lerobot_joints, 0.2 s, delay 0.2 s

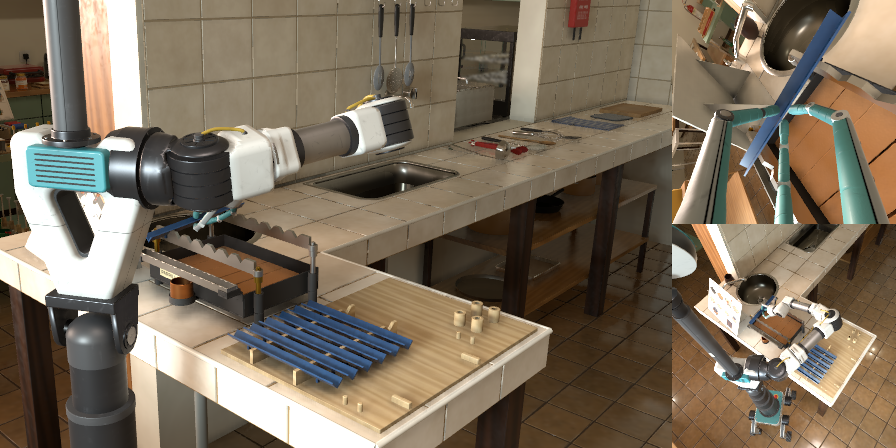R joints 101 45 -115 107 -99 22 6, 579 30 161, 44 62 -65, -26 -60 -76, 16, tips 0 -14 200, 13 7 200, -13 8 200. Torso joints 466. Base. Camera -1115 -669 743, 93 20 -31, 21 -98 2
{"j1.pos": 101.2, "j2.pos": 44.7, "j3.pos": -115.4, "j4.pos": 107.2, "j5.pos": -99.3, "j6.pos": 21.8, "j7.pos": 6.3, "grip.pos": 9, "thumb_x.pos": 0.0, "thumb_y.pos": -14.1, "thumb_z.pos": 199.8, "index_x.pos": 12.8, "index_y.pos": 7.0, "index_z.pos": 199.7, "middle_x.pos": -12.6, "middle_y.pos": 7.6, "middle_z.pos": 199.8, "t1.pos": 466.1, "forward.pos": 0.0, "left.pos": 0.0, "turn_left.pos": 0.0}

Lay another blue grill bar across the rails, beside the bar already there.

{"j1.pos": 104.0, "j2.pos": 50.1, "j3.pos": -115.3, "j4.pos": 109.4, "j5.pos": -85.8, "j6.pos": 24.1, "j7.pos": -9.3, "grip.pos": 9, "thumb_x.pos": 0.0, "thumb_y.pos": -14.6, "thumb_z.pos": 199.4, "index_x.pos": 12.6, "index_y.pos": 6.8, "index_z.pos": 199.7, "middle_x.pos": -13.0, "middle_y.pos": 7.4, "middle_z.pos": 199.5, "t1.pos": 466.8, "forward.pos": 0.0, "left.pos": 0.1, "turn_left.pos": 0.0}
